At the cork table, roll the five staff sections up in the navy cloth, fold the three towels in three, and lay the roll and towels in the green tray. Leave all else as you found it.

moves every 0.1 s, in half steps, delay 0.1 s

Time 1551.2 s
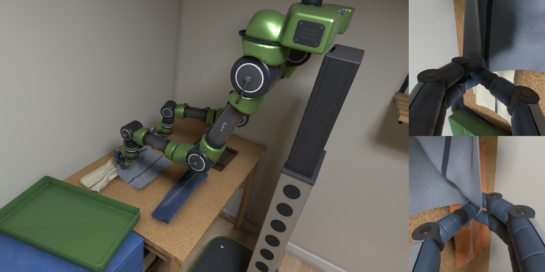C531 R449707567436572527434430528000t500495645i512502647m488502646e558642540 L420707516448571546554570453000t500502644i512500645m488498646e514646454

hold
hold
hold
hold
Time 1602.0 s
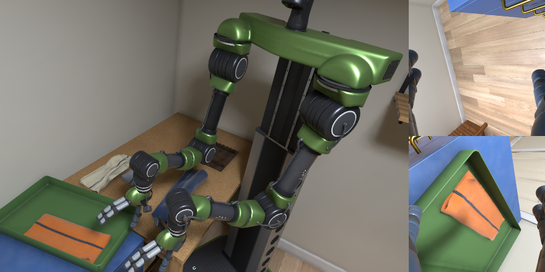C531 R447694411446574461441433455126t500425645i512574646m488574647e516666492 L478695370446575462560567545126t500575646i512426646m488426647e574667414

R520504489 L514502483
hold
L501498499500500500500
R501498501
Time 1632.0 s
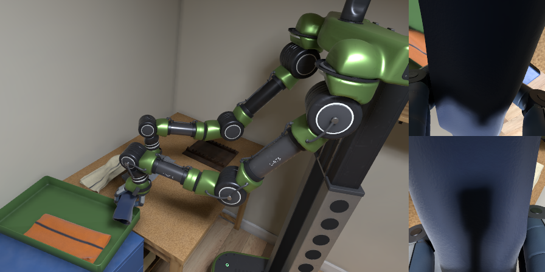C531 R449699489456590503410456506006t500489643i512512646m488512646e543638502 L446699437456590503590544494019t500518643i512483646m488480646e538644414

B502497508
B502497508
B502498508
B502498508
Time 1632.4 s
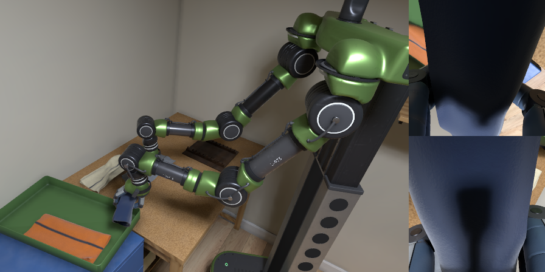C531 R448699487456590502410456504006t500489643i512512646m488512646e542638502 L445699435456590502590544496019t500518643i512483646m488480646e538644414

B502497509
B503497509
B503497509
B503497509
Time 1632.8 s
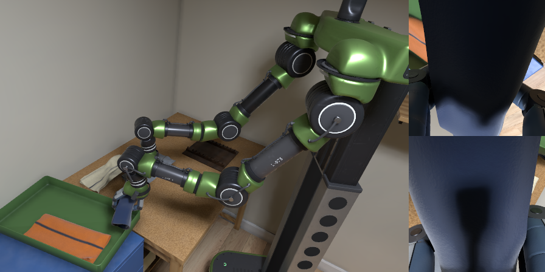C531 R446699483456590501410456501006t500489643i512512646m488512646e539638501 L445699432456590501590544499019t500518643i512483646m488480646e538644413

B502497509
B502497509
B502497509
B503497509
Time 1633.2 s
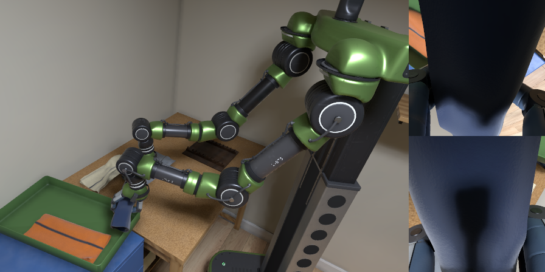C531 R444699481456590500410456499006t500489643i512512646m488512646e538638501 L445699429456590500590544501019t500518643i512483646m488480646e539644413

B503498509
B502498509
B502497508
B502497508
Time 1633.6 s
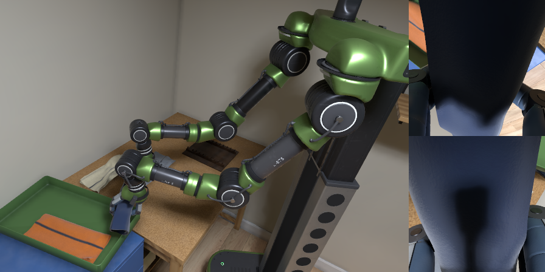C531 R443699478456590498410456497006t500489643i512512646m488512646e536638500 L445699426456590499590544503019t500518643i512483646m488480646e539644412

B502498508
B502498507
B502498507
B502498507
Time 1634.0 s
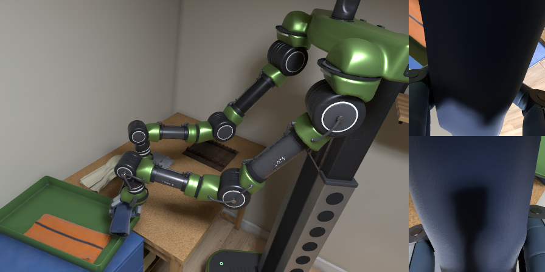C531 R442699475456590497410456495006t500489643i512512646m488512646e534638499 L445699423456590498590544505019t500518643i512483646m488480646e539644411

B502498506
B502498505
B501498505
B501498504
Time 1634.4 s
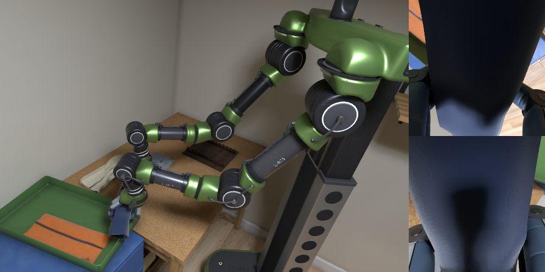C531 R440699473456590497410456493006t500489643i512512646m488512646e532638499 L444699421456590497590544507019t500518643i512483646m488480646e539644411

B501499504
B501499503
B501499503
hold
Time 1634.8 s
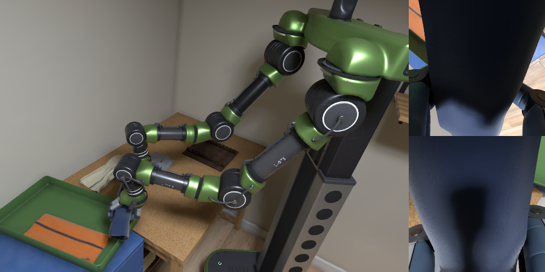C531 R440699472456590496410456492006t500489643i512512646m488512646e532638498 L445699420456590496590544508019t500518643i512483646m488480646e539644411

hold
hold
B500500501
B501499503
B501498506
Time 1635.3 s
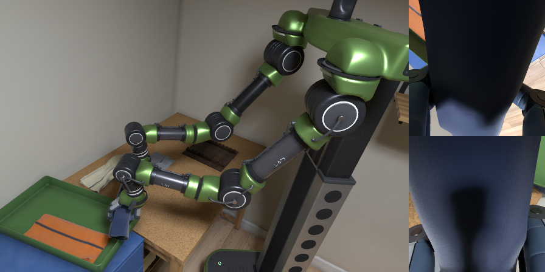C531 R440699471456590496410456492006t500489643i512512646m488512646e531638498 L444699420456590496590544508019t500518643i512483646m488480646e539644411

B502498508
B503497510
B503496511
B503496513
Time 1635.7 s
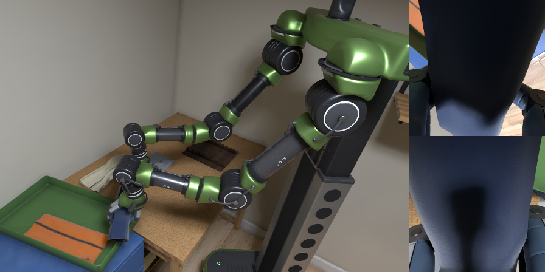C531 R439699468457590495411456490005t500489643i512512646m488512646e529638497 L445699417457590495589544510019t500518643i512483646m488480646e540644410

B504496514
B505495516
B505494517
B505494517
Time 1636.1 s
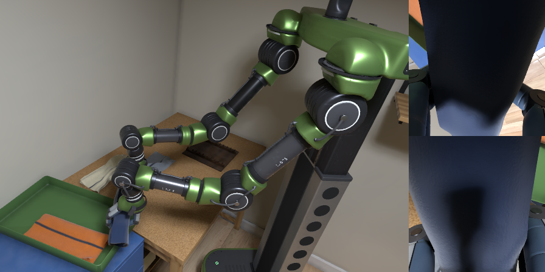C531 R437699463457590493411456486005t500489643i512512646m488512646e525638496 L445699411457590493589544514019t500518643i512483646m488480646e540644409

B505495517
B505495517
B504495517
B504495517
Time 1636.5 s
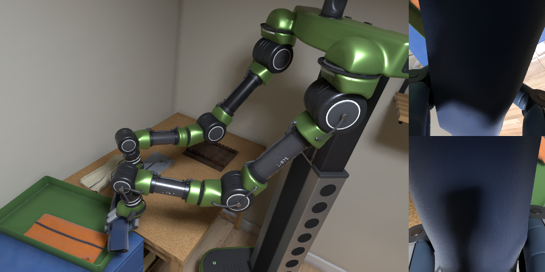C531 R435699457457590491412456482005t500489643i512512646m488512646e522638494 L445699406457590491588544518019t500518643i512483646m488480646e540644408

B504495516
B504495514
B503496512
B503497510
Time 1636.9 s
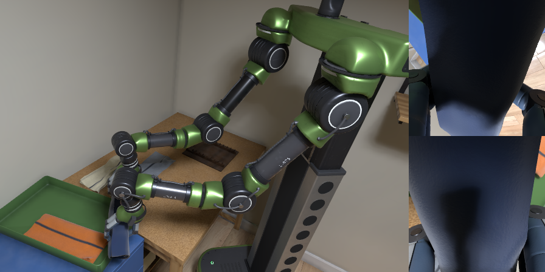C531 R434699451458590489413456478005t500489643i512512646m488512646e519638493 L446699401458590489587544522019t500518643i512483646m488480646e541644407

B503497509
B502498507
B501499504
hold
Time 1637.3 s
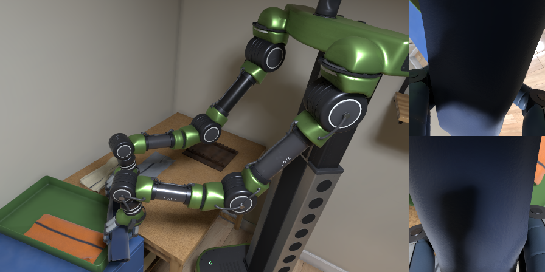C531 R433699448458590488413456475005t500489643i512512646m488512646e517638491 L447699398458590488587544524019t500518643i512483646m488480646e542644407

B500500501
hold
B500499502
hold
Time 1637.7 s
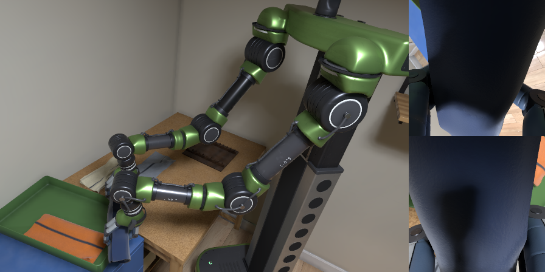C531 R433699447458590488414456475005t500489643i512512646m488512646e517638491 L447699397458590488586544525019t500518643i512483646m488480646e542644407

B501499503
B502499503
B502499504
B501499504
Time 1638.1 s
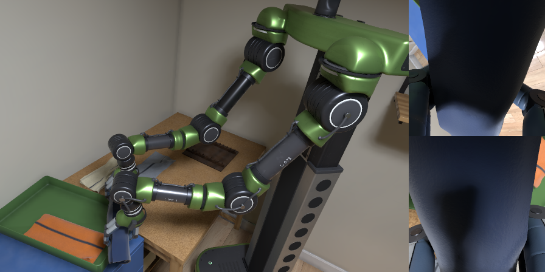C531 R432699446458590488414456474005t500489643i512512646m488512646e516638491 L447699397458590488586544525019t500518643i512483646m488480646e542644407

B501498505
B501498506
B502498507
B502498507
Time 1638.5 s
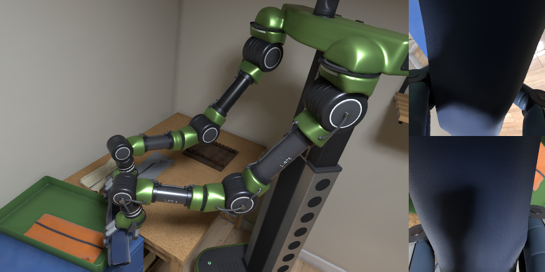C531 R432699444458590487414456473005t500489643i512512646m488512646e515638490 L448699395458590487586544527019t500518643i512483646m488480646e542644406

B502497507
B502498507
B502498508
B502497508
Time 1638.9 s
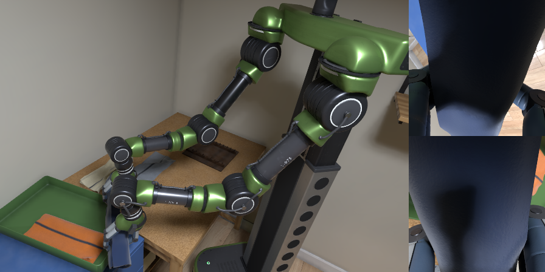C531 R431699441459590486415456471005t500489643i512512646m488511646e514638489 L448699392459590486585544529019t500518643i512483646m488480646e542644406

B502497508
B503497509
B503497509
B503497509
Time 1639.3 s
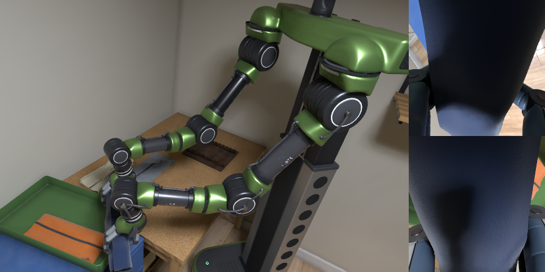C531 R431699438459590485415456469005t500489643i512512646m488511646e512638488 L449699390459590485585544531019t500518643i512483646m488480646e543644405

B502498509
B502497509
B502497509
B503497509
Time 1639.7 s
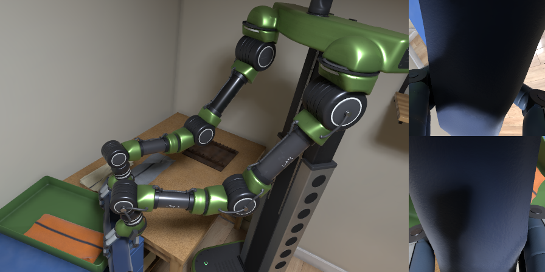C531 R431699434459590484416456467005t500489643i512512646m488511646e510638486 L450699386459590484584544533019t500518643i512483646m488480646e543644405

B503497509
L501498501500498500500 B502497509
B502498509
B502498508
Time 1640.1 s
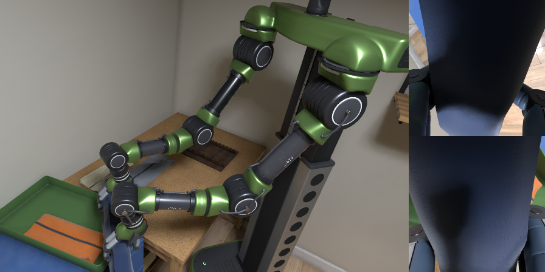C531 R430699431460590483417456464005t500489643i512512646m488511646e508638485 L451699383460590483583544536019t500518643i512483646m488480646e544644404

B502497508
B502497508
B502498507
B502498507
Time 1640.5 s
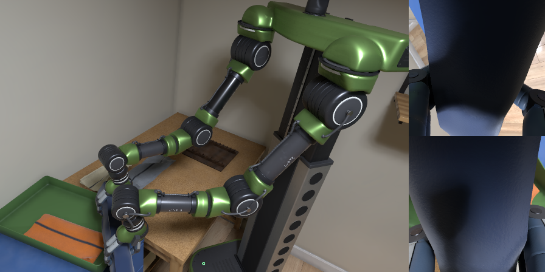C531 R430699428460590482418456463005t500489643i512512646m488511646e507638484 L452699381460590482582544538019t500518643i512484646m488480646e544644404

B502498507
B502498506
B502498505
B501498505
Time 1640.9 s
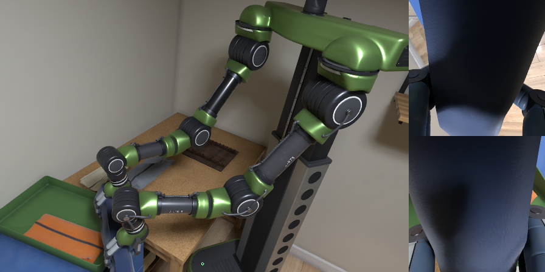C531 R430699425461590481419456461005t500489643i512512646m488511646e506638483 L452699379461590481581544539019t500518643i512484646m488480646e544644404

B501499504
B501499503
B501499503
B501499503
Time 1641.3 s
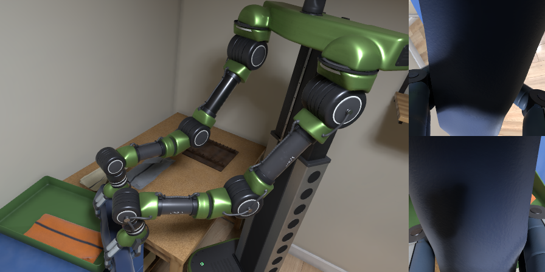C531 R430699424461590481419456460005t500489643i512512646m488511646e505638482 L453699378461590480580544540019t500518643i512484646m488480646e545644404

hold
B500500501
hold
hold
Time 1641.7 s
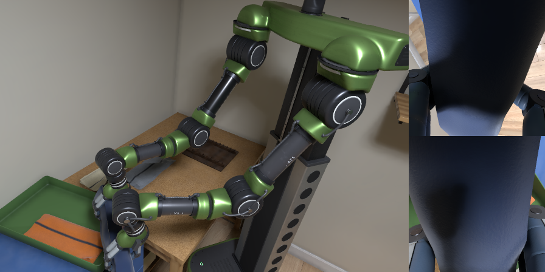C531 R430699423461590480420456460005t500489643i512512646m488511646e505638482 L453699377461590480580544541019t500518643i512484646m488480646e545644403

B500500501
B501499502
B501499502
B501499503
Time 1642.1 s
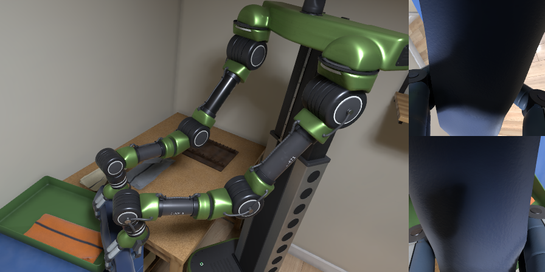C531 R430699423461590480420456459005t500489643i512512646m488511646e504638482 L453699376461590480580544541019t500518643i512484646m488480646e545644403

B501499503
B501499504
B501499505
B501498506
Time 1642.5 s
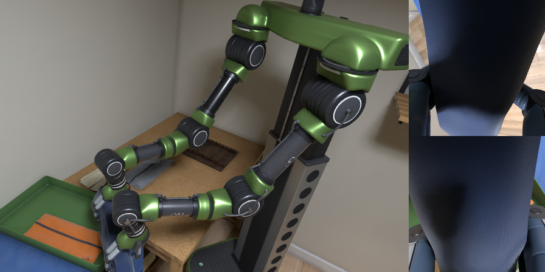C531 R430699421461590480420456459005t500489643i512512646m488511646e504638481 L454699376461590480580544542019t500518643i512484646m488480646e545644403

B502498506
B502498506
B502498506
B502497507
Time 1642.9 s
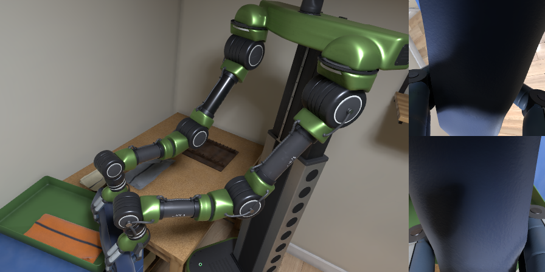C531 R430699419462590479421456457005t500489643i512512646m488511646e503638480 L455699374462590479579544543019t500518643i512484646m488480646e545644403

B502497508
B502498508
B502498508
B502497508
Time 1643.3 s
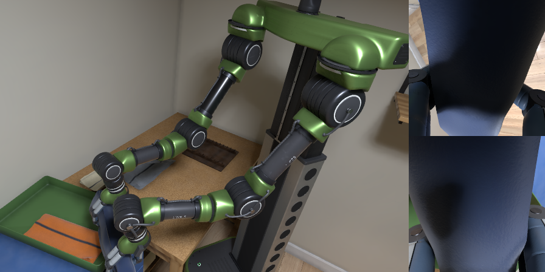C531 R430699416462590478422456455005t500490643i512512646m488511646e501638479 L456699371462590478578544545019t500518643i512484646m488480646e546644403

B502497509
B503497509
B503497509
B502497509
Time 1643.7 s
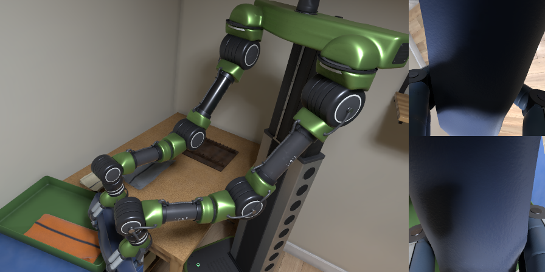C531 R430699413463590477423456453005t500490643i512512646m488511646e500638477 L457699368463590477577544547019t500518643i512484646m488480646e546644402

B502498509
B503497509
B503497509
B502497509
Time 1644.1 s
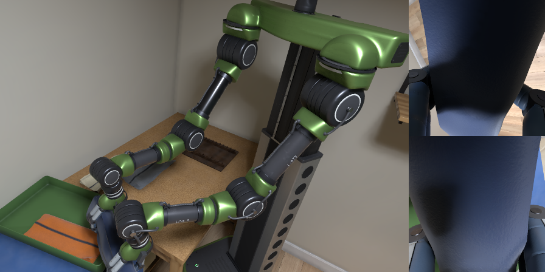C531 R430699409463590476424456451005t500490643i512512646m488511646e498638475 L459699366463590476575544549019t500518643i512484646m488480646e547644402

B502498509
B502497509
B503497508
B502497508
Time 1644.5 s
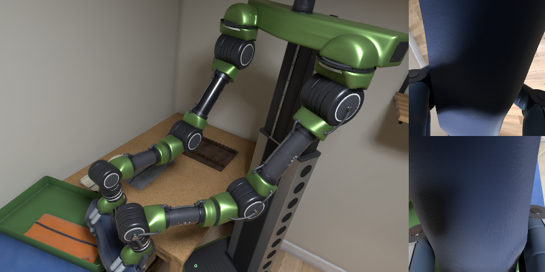C531 R431699406464590475426456449005t500490643i512512646m488511645e497638474 L460699363464590475574544551019t500518643i512484646m488480646e547644401

B502498508
B502498507
B502498506
B502498506
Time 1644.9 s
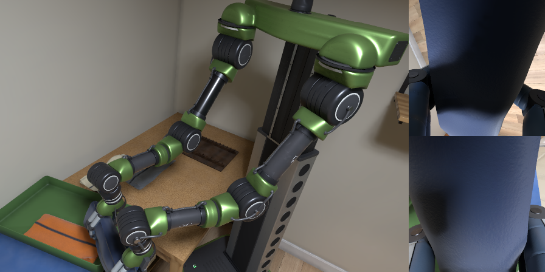C531 R431699403464590475427456448005t500490643i512512646m488511645e496638473 L461699361465590474573544552019t500518643i512484646m488480646e548644401

B502498506
B501498506
B501498505
B501499504
